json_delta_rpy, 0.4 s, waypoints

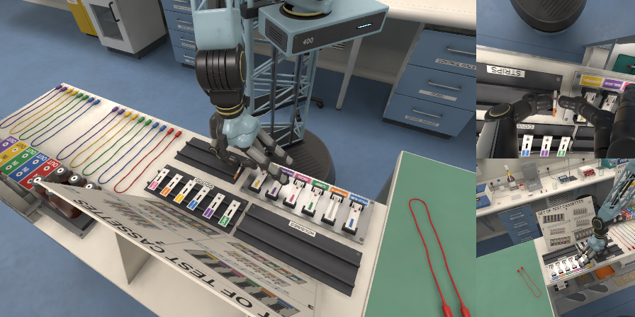R 396 -378 21, 7 6 -100, 71 70 9, 7, tips 0 -16 158, 30 123 158, 0 14 160, -30 124 157. Camera 818 -538 565, -62 22 -75, 40 92 -5

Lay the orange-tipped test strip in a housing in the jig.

{"arm": {"position": {"x": -0.8, "y": -0.3, "z": -5.6}, "rotation": {"roll": -0.1, "pitch": 0.0, "yaw": 0.0}, "grip": 0.06, "thumb": {"thumb_x": 0.0, "thumb_y": -1.2, "thumb_z": 1.1}, "index": {"index_x": 0.0, "index_y": 2.1, "index_z": -1.5}, "middle": {"middle_x": 0.0, "middle_y": 0.1, "middle_z": -0.1}, "ring": {"ring_x": 0.0, "ring_y": -0.2, "ring_z": 0.0}}}
